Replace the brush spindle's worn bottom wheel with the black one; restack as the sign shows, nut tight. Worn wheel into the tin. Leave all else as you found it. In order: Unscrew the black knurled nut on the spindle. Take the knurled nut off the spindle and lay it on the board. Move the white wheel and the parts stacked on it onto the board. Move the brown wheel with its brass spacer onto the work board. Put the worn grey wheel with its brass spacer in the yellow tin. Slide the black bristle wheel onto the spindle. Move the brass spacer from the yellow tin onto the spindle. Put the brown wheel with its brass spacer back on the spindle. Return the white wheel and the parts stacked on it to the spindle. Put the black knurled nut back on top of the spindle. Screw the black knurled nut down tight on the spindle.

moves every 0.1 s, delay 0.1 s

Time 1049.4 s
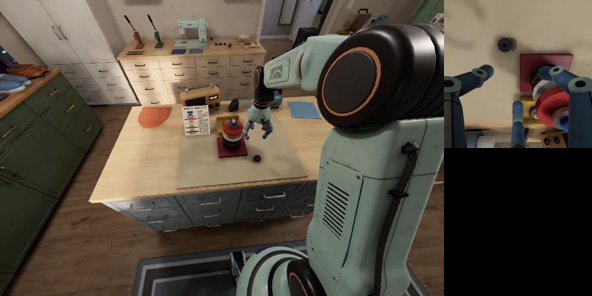C551 R534621367500600500409500540067t500455647i534519647m466520647e544520290 E494551

R519549488t500505499i492496498m509494498
R518550489t500505500i498499500m502499500
R513544492t500506499i494497498m505497498
R507534495t500503500i502501500m497502500
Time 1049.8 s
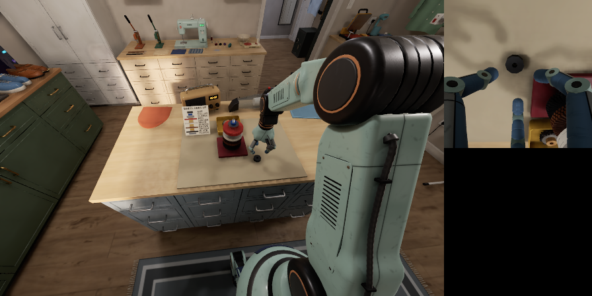C551 R542643363500600500409500540055t500462646i529517646m471517646e546524296 E494551

R502521497
Ri503502501m497502501
R500501500
hold
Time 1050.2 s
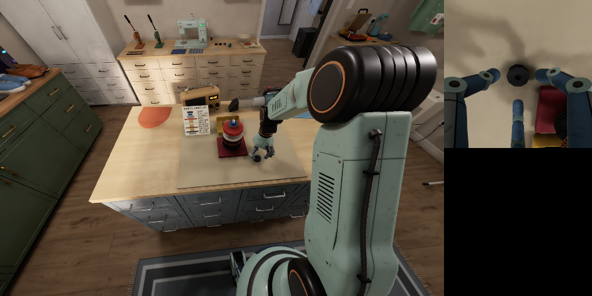C551 R543650362500600500409500540056t500463646i531518646m469518646e547527300 E494551

hold
R500509500
R500517500
R500521500
R499519500
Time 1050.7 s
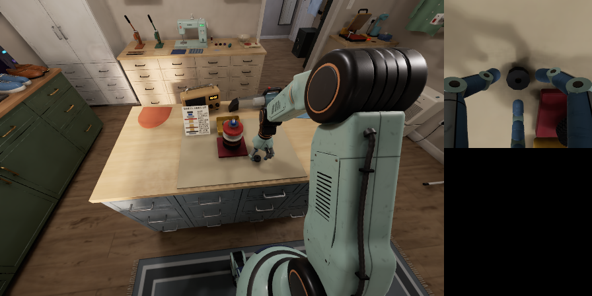C551 R543655362500600500409500540057t500463646i531518646m469518646e547530303 E494551

R499511500
R500503500
hold
hold
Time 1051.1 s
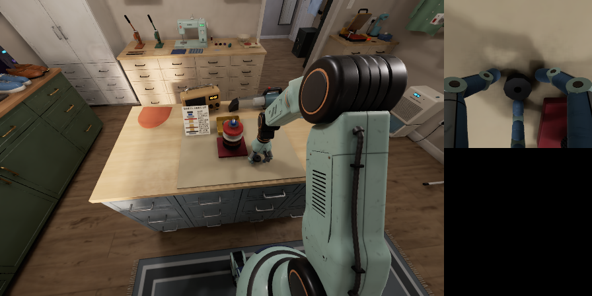C551 R543659362500600500409500540057t500463646i531518646m469518646e547531305 E494551

Rt500504500i496498500m504498500
hold
Rt500504500i496498500m504498500
Rt500504500i496498500m504497500
Rt500504500i496498500m504497500
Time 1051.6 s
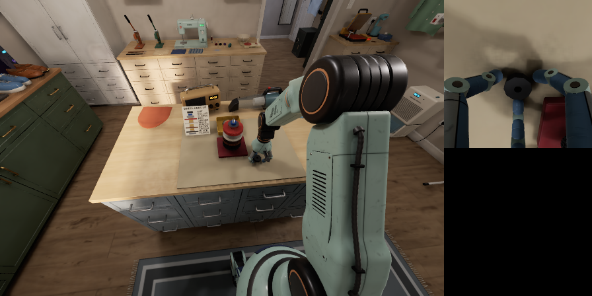C551 R543659362500600500409500540049t500467646i527516646m472516646e547531305 E494551

Rt500504500i496497500m504498500
Rt500504500i496497500m504498500
Rt500504500i496497500m504498500
Rt500504500i496498500m504498500
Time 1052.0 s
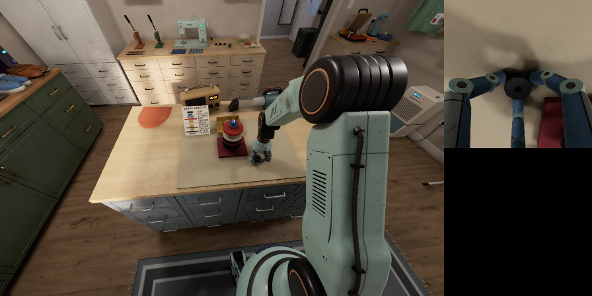C551 R543659362500600500409500540038t500473646i523513646m477514647e547531305 E494551

Rt500499500i499500500m501499500
Rt500505498i492496497m508495497
Rt500511496i485491493m515491493
Rt500515494i481489490m519489490
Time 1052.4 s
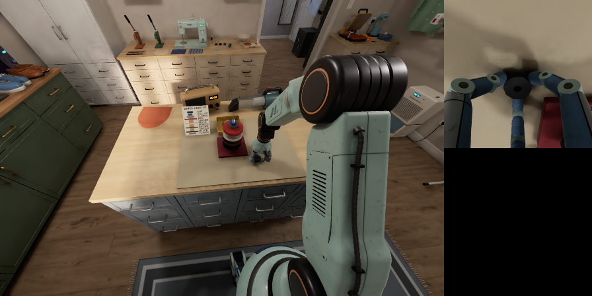C551 R543659362500600500409500540034t500474646i521512646m478512647e547531305 E494551

hold
Rm518490491
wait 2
R500491500
R500481501
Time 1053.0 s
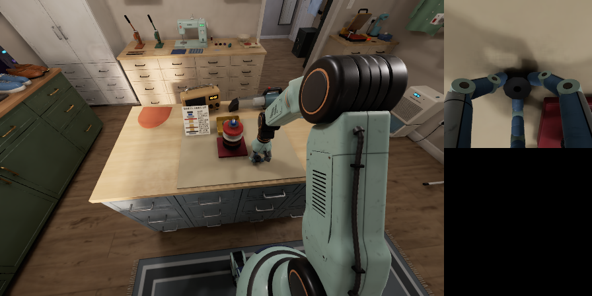C551 R543658362500600500409500540033t500475646i521512646m479512646e547531305 E494551

R500469503
R499461507
R498457513
R497456517
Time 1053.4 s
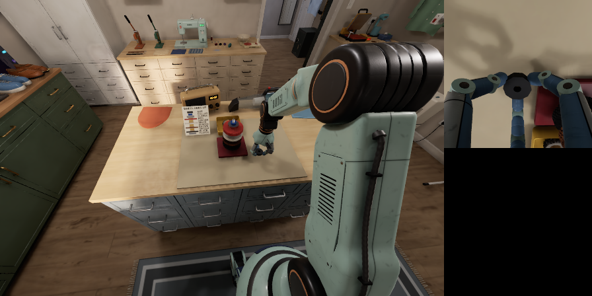C551 R543644364500600500409500540033t500475646i521512646m479512646e547526299 E494551

R494456519
R491456520
R484459519
R478461517
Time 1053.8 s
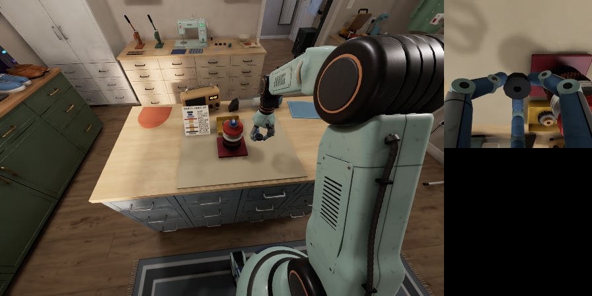C551 R538622373500600500409500540033t500475646i521512646m479512646e546523295 E494551

R471465514
R466468513
R464469512
R463471511
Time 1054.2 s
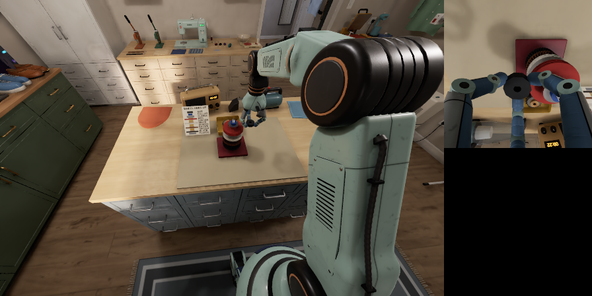C551 R526609378500600500409500540033t500475646i521512646m479512646e542524296 E494551

R462476511
R465486510
R477501507
R490512504
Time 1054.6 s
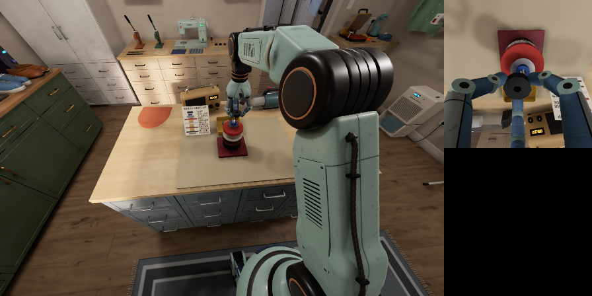C551 R511601382500600500409501540033t500475646i521512646m479512646e536528299 E494551

R498511501
hold
hold
hold
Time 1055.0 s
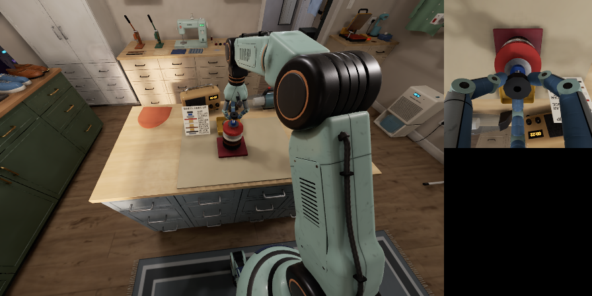C551 R510604383500600500409500540033t500475646i521512646m479512646e534529301 E494551

hold
R500501500
R499503500
R499504500
R500503500
R501503500
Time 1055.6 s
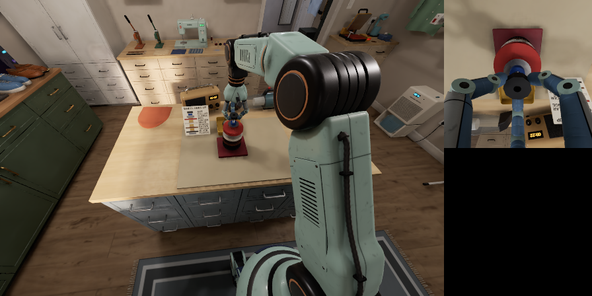C551 R509605382500600500409500540033t500475646i521512646m479512646e534529301 E494551

R500504500
R500505500
R500504500
R500504500
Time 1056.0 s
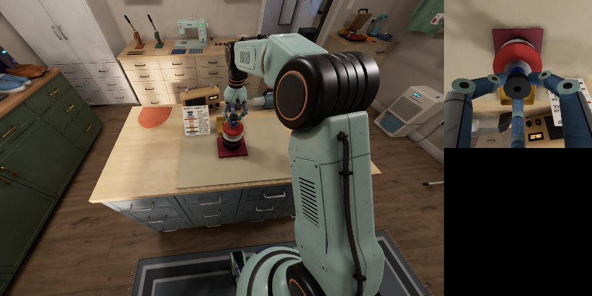C551 R510607383500600500409500540033t500475646i521512646m479512646e534530301 E494551

R500504500
R500504500
R500504500
R500505500t500514494i483489491m518491491
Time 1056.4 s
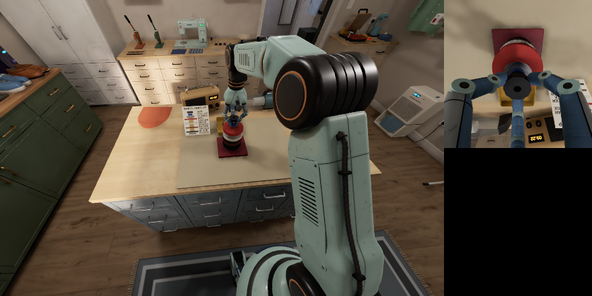C551 R510609383500600500409500540033t500475646i521512646m479512646e534530301 E494551

R500504500
R500500500
hold
hold
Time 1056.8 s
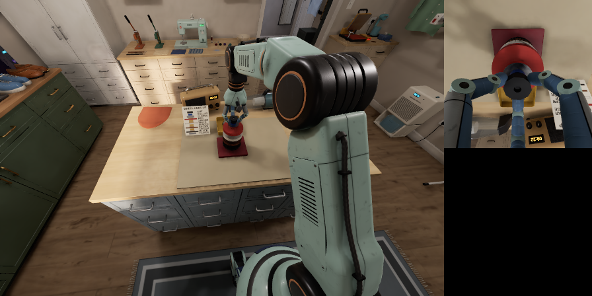C551 R510609383500600500409500540033t500475646i521512646m479512646e534530301 E494551

hold
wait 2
R500500501500521500500
R500500501500542500500t500512495i485491493m516492493
R500500500500551500500i485492493m514492493
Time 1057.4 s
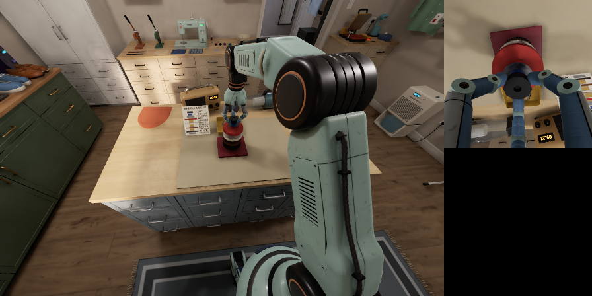C551 R510609383500600500425500566033t500475646i522511646m480513646e534530302 E494551

R500500500500550500500t500511496m513492494
R500500500500552500500i485493494m512492494
R500500500501551500500i486493494
R500501500501551500500
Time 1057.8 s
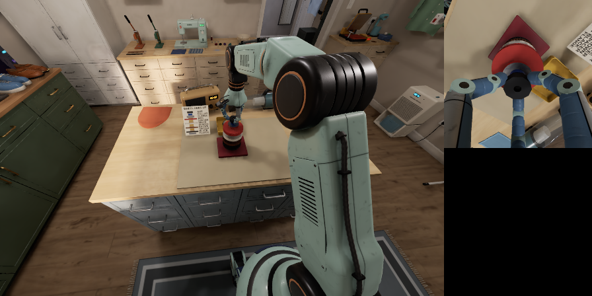C551 R510609383500600500492500600033t500475646i522511646m479513646e534530301 E494551

R500501500500550500500t500510496i486494494m512492495
R500500500500551500500
R500500500500552500500
R500501499500552500500
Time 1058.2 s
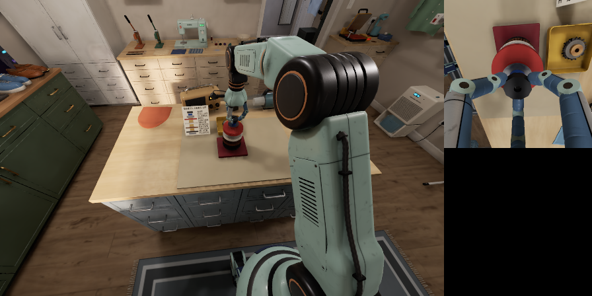C551 R510609383500600500562500579034t500475646i521512646m479513646e534530301 E494551

R500501499500552500500
R500500499500550500500
R500501499500551500500
R500501499500552500500
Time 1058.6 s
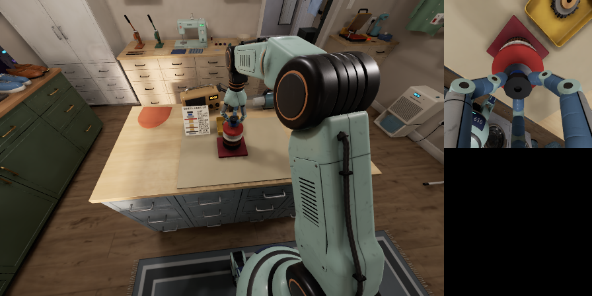C551 R510609382500600500597500523033t500475646i522512646m479513646e534530301 E494551

R500500499500552500500
R500501499500551500500
R500501499500550500500
R500501499500551500500
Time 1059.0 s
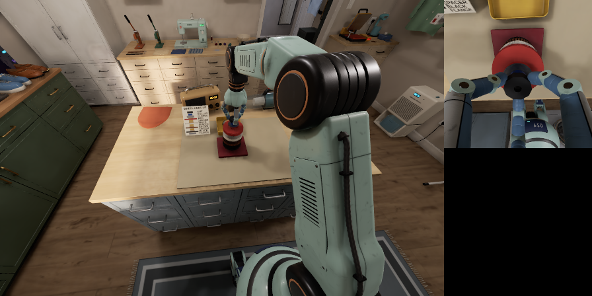C551 R510610382500600500586500450033t500475646i522512646m479513646e534529301 E494551

R499501500500548500500
R499501500500530500500i486494494m511492495
hold
hold
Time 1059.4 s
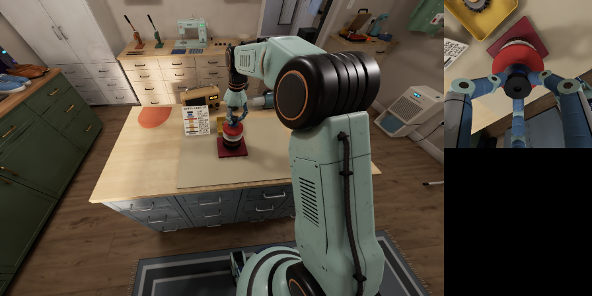C551 R510610382500600500547501412033t500475646i522511646m479513646e534529301 E494551

hold
Rt500505498i493497497m506496497
R500500500500497500500t500499500i499500500m501500500
R500500500500489500500t500498500i502501500m498501500
R500500501500480500500t500496500i503502500m497502500
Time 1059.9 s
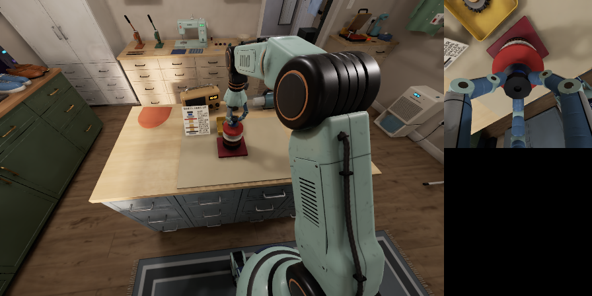C551 R510610382500600500550500413036t500473646i523512646m478513646e534529301 E494551

R500501501500466500500i503501500
R500500500500453500500t500499500
R500500500500447500500m499501500
R500500500500445500500t500500501i501501500m498501500
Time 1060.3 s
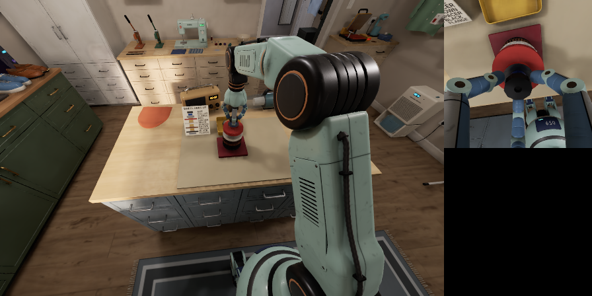C551 R510610382500600500592500462042t500471646i525514646m476515646e534530301 E494551

R500500500500445500500t500499500m498501500
R500500500500446500500t500499500i501502500
R500500500500445500500t500499500m499500500
R500500500500445500500
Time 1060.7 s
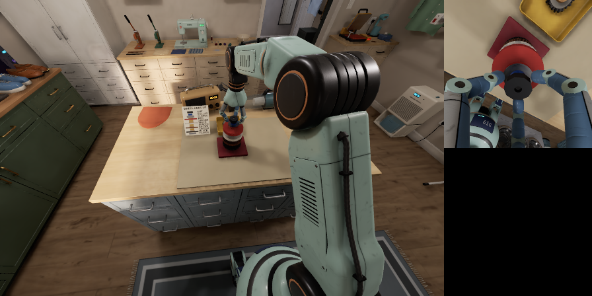C551 R510610382500600500591500541045t500470646i526515646m474516646e534530301 E494551

R500500500500446500500
R500500500500447500500
R500500500499447500500
R500500500499446500500
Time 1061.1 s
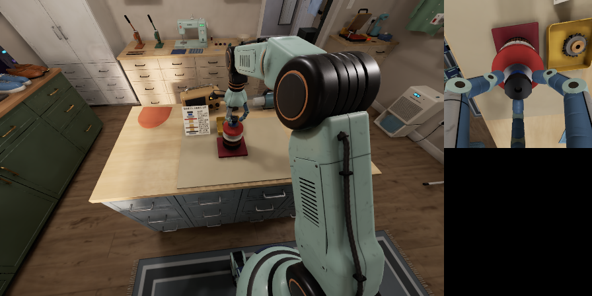C551 R510610382500600500543500591045t500469646i527516646m474515646e534530301 E494551

R500500500500446500500
R500500500500446500500
R500500500500447500500
R500500500500445500500
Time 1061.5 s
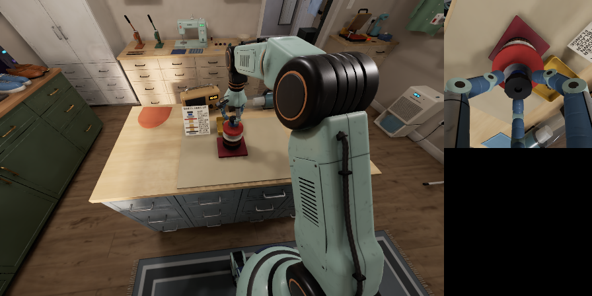C551 R510610382500600500455500589045t500469646i527516646m474515646e534530301 E494551

R500500500500446500500
R500500500500445500500
R500500500500446500500
R500500500500447500500
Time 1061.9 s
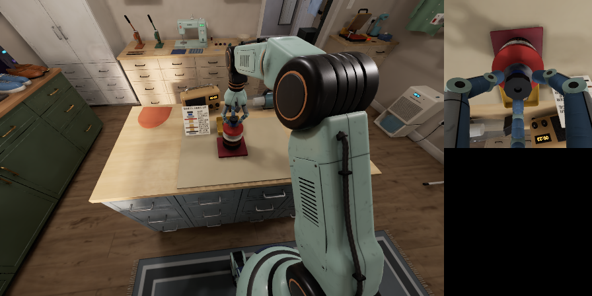C551 R510610382500600500408500539045t500469646i527516646m474515646e534530301 E494551

R500500500500445500500
R500500500500446500500
R500500500500445500500
R500500500500447500500
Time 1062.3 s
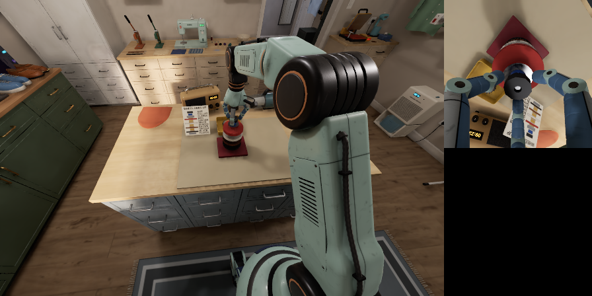C551 R510610382500600500408500460045t500469646i527516646m474515646e534530301 E494551

R500500500500446500500
R500500500500446500500
R500500500500447500500
R500500500500449500500
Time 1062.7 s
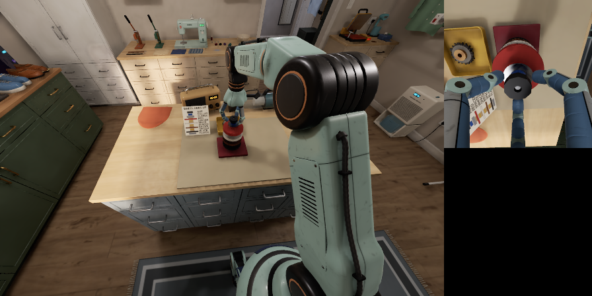C551 R510610382500600500474500403045t500469646i527516646m474515646e534530301 E494551

R500500500500467500500
hold
hold
R500500500500500500500
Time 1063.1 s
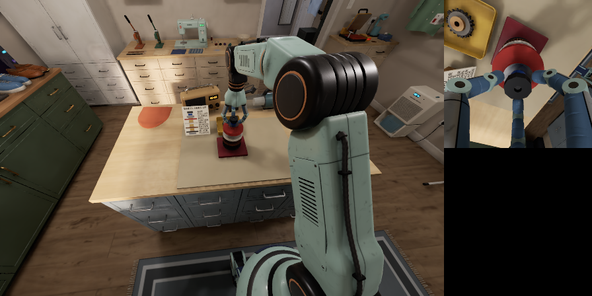C551 R510610382500600500503500400045t500469646i527516646m474515646e534530301 E494551

hold
Rt500504500i496497500m504498500
hold
Rt500504500i496497500m504498500
Rt500504500i496498500m504498500
Rt500502500i496498500m504498500
Rt500502499i497498499m503498499
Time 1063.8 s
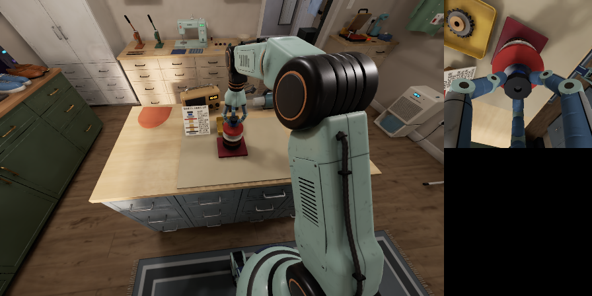C551 R510610382500600500503500400036t500474647i522513647m478513647e534530301 E494551

Rt500506497i492495496m508495496
Rt500510496i487492494m513492494
R500500500500504500500t500511496i486492494
R500500500500523500500i487493494
R500500500500544500500
R500500500500553500500
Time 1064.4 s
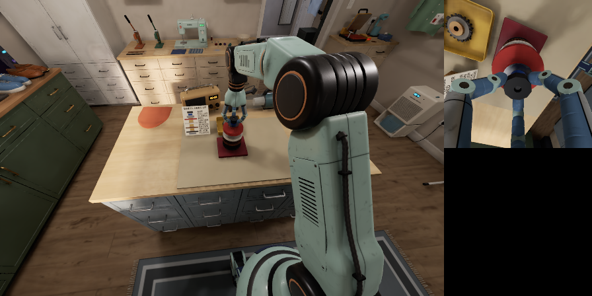C551 R510610382500600500488500401034t500475646i522512646m479513646e534530301 E494551

R500500500500555500500
R500500500500556500500
R500500500500557500500
R500500500500556500500
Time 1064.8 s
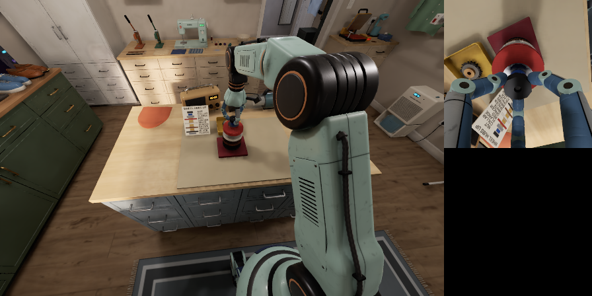C551 R510610382500600500414500448034t500475646i522512646m479513646e534530301 E494551

R500500500500556500500
R500500500500556500500
R500500500500555500500
R500500500500556500500
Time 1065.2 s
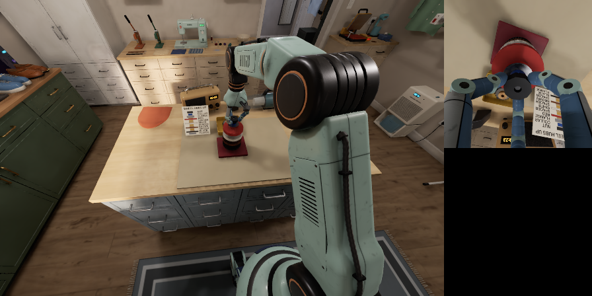C551 R510610382500600500404500529034t500475646i522512646m479513646e534530301 E494551

R500500500500556500500
R500500500500556500500
R500500500500555500500
R500500500500556500500
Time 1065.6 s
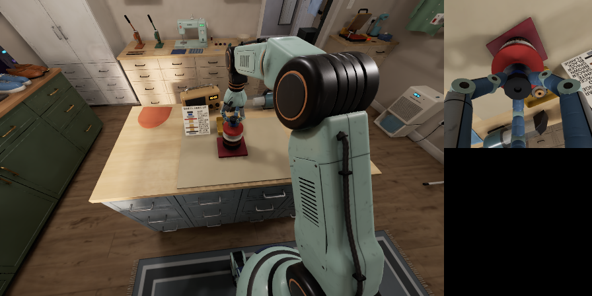C551 R510610383500600500457500590034t500475646i522512646m479513646e534530301 E494551

R500500500500556500500
R500500500500556500500
R500500499500555500500
R500500499500555500500
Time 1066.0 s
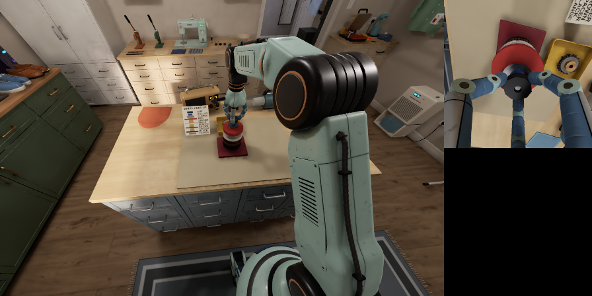C551 R510610383500600500528500596034t500475646i522512646m479513646e534530301 E494551

R500500500500557500500i486494494m512491494
R500500500500556500500
R500500500500555500500
R500500500500555500500
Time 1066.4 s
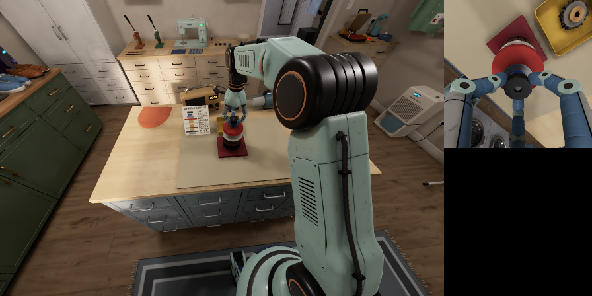C551 R510610382500600500594500534034t500475646i521512646m479513646e534530301 E494551

R500500500500556500500
R500500500500557500500
R500500500500555500500
R500500500500555499500
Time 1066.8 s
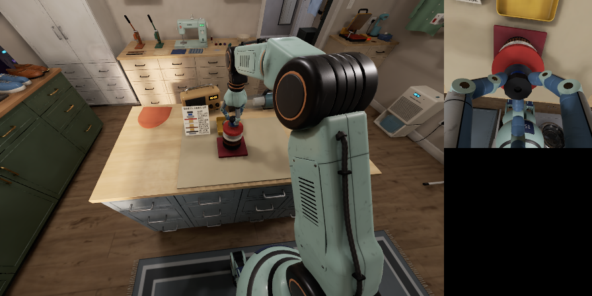C551 R510610382500600500589500454034t500475646i521512646m479513646e534530301 E494551

R500500500500553499500
R500500500500533500500
R500500500500511500500
R500500500500502500500
